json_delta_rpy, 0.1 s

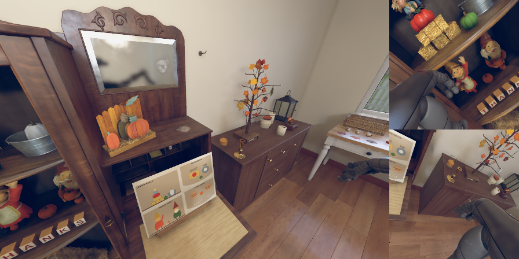R 312 -396 466, 0 0 -100, 99 14 0, 96, tips 15 -12 123, 21 106 124, 4 106 125, -13 107 122, -28 104 102. L 95 642 417, 27 10 -96, -84 -46 -28, 48, tips 15 -16 124, 24 -78 125, 7 -79 125, -10 -40 66, -21 -39 60. Base. Camera 81 7 745, 89 6 -45, 7 -100 0

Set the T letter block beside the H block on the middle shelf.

{"left": {"position": {"x": -8.3, "y": -4.5, "z": 2.0}, "rotation": {"roll": 1.0, "pitch": -2.2, "yaw": -1.2}}}
